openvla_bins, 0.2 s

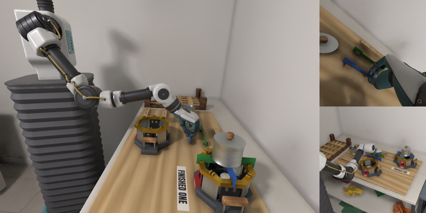R 131 120 700, 7 94 34, 99 -4 -11, 0, tips 15 39 124, 23 53 125, 6 52 126, -10 42 56, -22 42 51. Base. Camera 391, 1 -94 -35

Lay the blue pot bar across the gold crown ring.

128 114 124 128 128 128 2 128 128 128 128 128 128 128 128 128 128 128 128 128 128 128 128 128 128
